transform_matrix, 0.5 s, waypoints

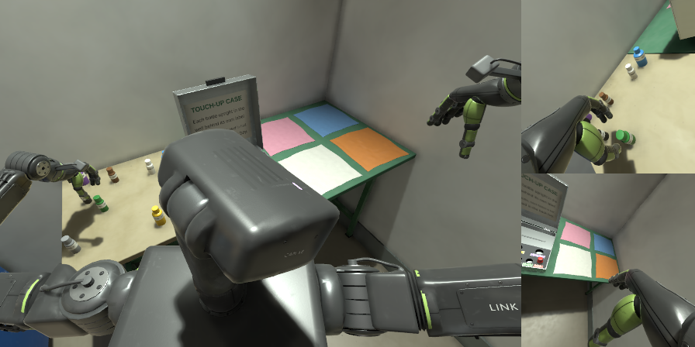R 314 -449 1198, 0 0 -100, 100 0 0, 96, tips 15 -12 123, 21 106 124, 4 106 125, -13 107 122, -28 104 102. L 434 512 908, 1 0 -100, -99 -10 -1, 47, tips 14 -16 124, 24 -78 125, 7 -78 126, -10 -40 66, -21 -39 59. Base. Camera -129 -58 1497, 73 1 -68, 1 -100 -1
right matrix: 0.000 1.000 0.000 0.314 1.000 0.000 0.001 -0.449 0.001 0.000 -1.000 1.198; gripper: 0.096; thumb: 0.015 -0.012 0.123; index: 0.021 0.106 0.124; middle: 0.004 0.106 0.125; ring: -0.013 0.107 0.122; little: -0.028 0.104 0.102
left matrix: 0.100 -0.995 0.007 0.434 -0.995 -0.100 -0.004 0.512 0.005 -0.007 -1.000 0.908; gripper: 0.047; thumb: 0.014 -0.016 0.124; index: 0.024 -0.078 0.125; middle: 0.007 -0.078 0.126; ring: -0.010 -0.040 0.066; little: -0.021 -0.039 0.059
base: 0.000 0.000 0.000

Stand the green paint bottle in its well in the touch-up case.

left matrix: 0.100 -0.995 0.007 0.436 -0.995 -0.100 0.004 0.511 -0.003 -0.008 -1.000 0.895; thumb: 0.015 -0.016 0.124; index: 0.024 -0.077 0.125; ring: -0.010 -0.040 0.065
